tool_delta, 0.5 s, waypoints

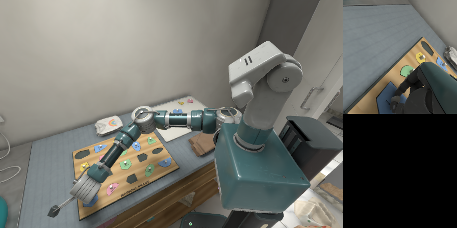R -355 704 328, 2 100 2, -71 0 70, 3, tips 16 33 125, 16 58 126, 7 44 65, -10 42 57, -22 41 52. Base. Camera 735, 1 60 80, 100 -2 0

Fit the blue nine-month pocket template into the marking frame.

R499501500500500500507t500496500i499506500m500499504r501499503l500500502 B500500500
